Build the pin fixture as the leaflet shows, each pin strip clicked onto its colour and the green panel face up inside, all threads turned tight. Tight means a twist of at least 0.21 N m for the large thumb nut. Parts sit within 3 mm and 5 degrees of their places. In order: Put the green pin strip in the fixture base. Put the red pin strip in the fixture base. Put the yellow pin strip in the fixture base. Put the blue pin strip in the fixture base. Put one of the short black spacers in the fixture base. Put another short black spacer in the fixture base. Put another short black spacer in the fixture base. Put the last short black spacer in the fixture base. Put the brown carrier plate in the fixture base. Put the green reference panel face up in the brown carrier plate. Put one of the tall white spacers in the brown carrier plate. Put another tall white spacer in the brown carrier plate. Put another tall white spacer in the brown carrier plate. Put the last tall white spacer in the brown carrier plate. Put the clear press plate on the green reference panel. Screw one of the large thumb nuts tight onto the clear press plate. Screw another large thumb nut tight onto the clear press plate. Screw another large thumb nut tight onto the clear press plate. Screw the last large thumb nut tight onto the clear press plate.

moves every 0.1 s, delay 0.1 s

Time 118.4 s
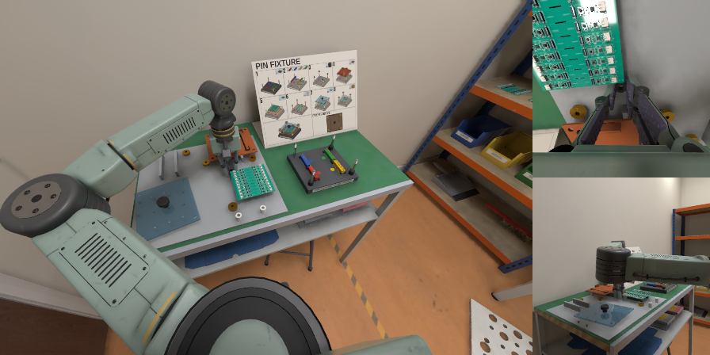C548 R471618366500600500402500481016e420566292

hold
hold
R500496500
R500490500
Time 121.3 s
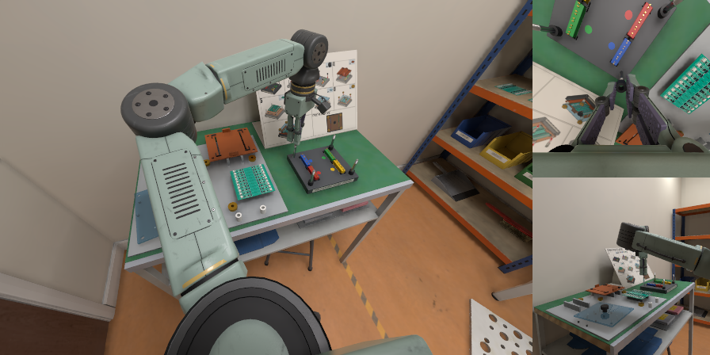C548 R525596382500600500437500422016e458545322

R500510500
R500513500
R500515500
R500515500
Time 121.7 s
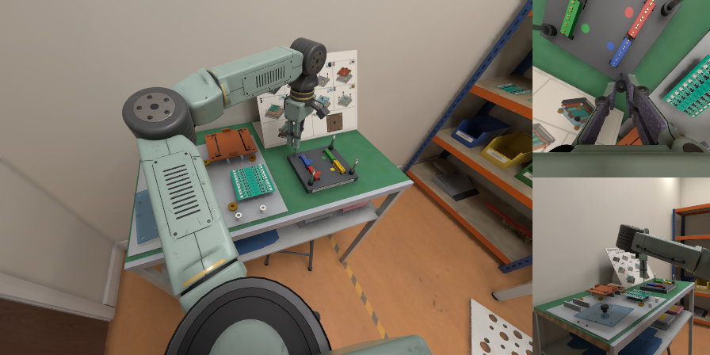C548 R525601382500600500437500422016e457548323

R500510500
hold
hold
hold
R500504500
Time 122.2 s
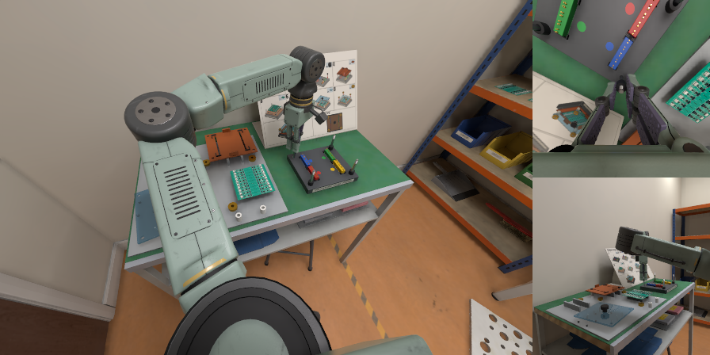C548 R525604382500600500437500422016e457549323

R500509500
R500513500
R499513500
R499513500
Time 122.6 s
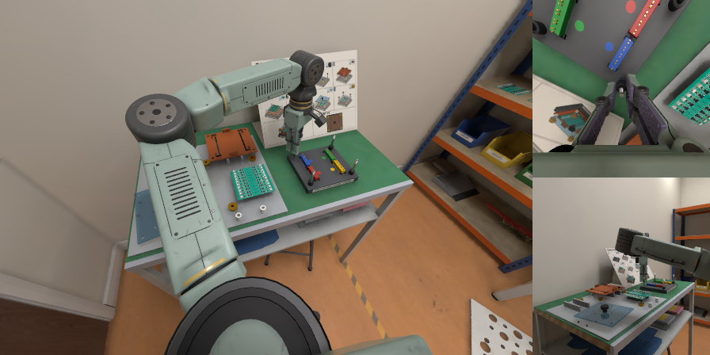C548 R525608382500600500437500422016e456551324

R500513500
R501512500
R500509500
hold
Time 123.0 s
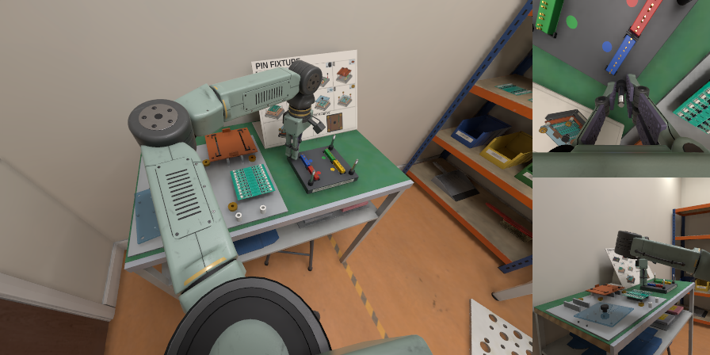C548 R525613382500600500437500422016e456553324

hold
R500500500500500500510
R500498500500500500509
R500488500
